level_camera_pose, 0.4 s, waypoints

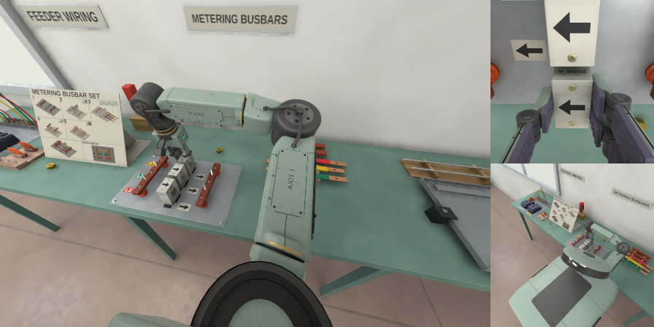R -231 421 457, 4 98 21, -98 0 20, 33. Base. Head 12 45. Camera 500, 0 71 71, 100 0 0
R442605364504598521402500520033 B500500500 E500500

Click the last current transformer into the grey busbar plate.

R442610364504598520402500520020
